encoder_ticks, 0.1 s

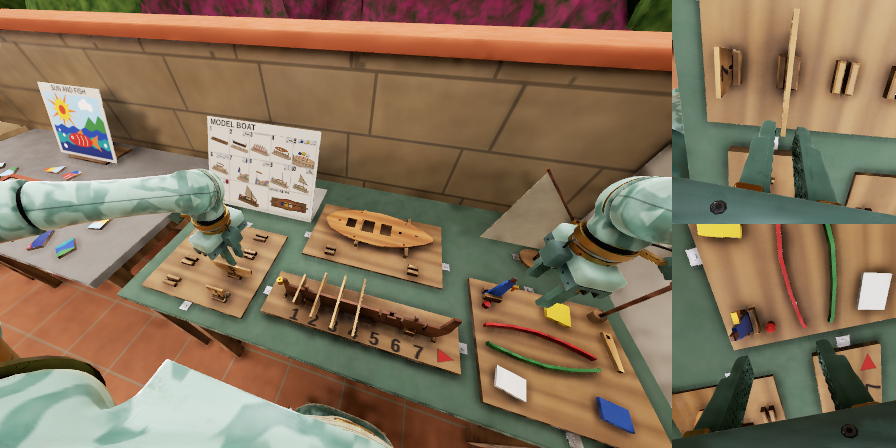R joints 98 59 -99 109 119 -99 -11, 453 -295 169, 0 0 -100, -100 -2 0, 55. L joints 77 77 -89 121 104 -92 -24, 370 360 104, 0 0 -100, 99 -12 0, 16. Torso joints 347. Base. Head 17 47. Camera 138 24 571, 65 20 -73, 29 -96 0
3168,2719,917,3286,3398,923,1925,55,2925,2924,1037,3424,3236,1002,1771,16,347,0,0,2048,2243,2585

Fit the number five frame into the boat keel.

3168,2718,917,3286,3398,922,1925,55,2896,2927,1029,3391,3201,1045,1789,16,347,0,0,2048,2243,2585
